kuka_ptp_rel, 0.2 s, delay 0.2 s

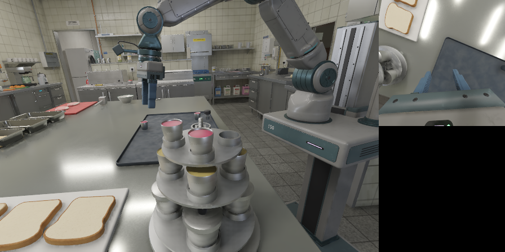R joints 6 35 0 79 3 58 -18, 673 -55 1055, 14 3 -99, 18 -98 0, 53. Torso joints 545. Camera 728 522 1170, -29 -90 -33, -95 32 -5

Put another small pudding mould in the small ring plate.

PTP_REL {A1 4.10, A2 2.49, A3 0.08, A4 -1.97, A5 0.57, A6 -0.25, A7 -4.35}
